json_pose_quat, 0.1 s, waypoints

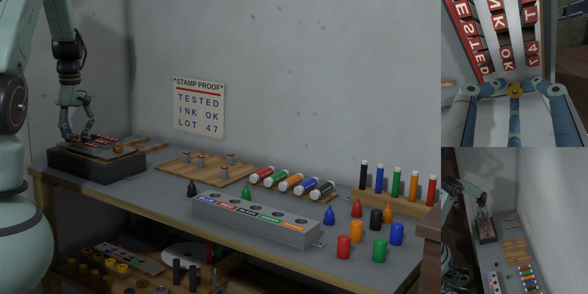R 307 322 82, 0 0 -100, -86 51 0, 33, tips 0 -25 146, 21 13 146, -21 12 147. Base. Camera -409 -1071 517, 65 70 -29, 74 -68 1
{"arm": {"position": [0.307, 0.322, 0.082], "rotation": [0.001, 0.496, -0.868, 0.001], "gripper": 0.033, "thumb": [0.000, -0.025, 0.146], "index": [0.021, 0.013, 0.146], "middle": [-0.021, 0.012, 0.147]}, "base": [0.000, 0.000, 0.000]}

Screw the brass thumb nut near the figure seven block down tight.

{"arm": {"position": [0.306, 0.322, 0.083], "rotation": [0.001, 0.684, -0.729, 0.002]}}
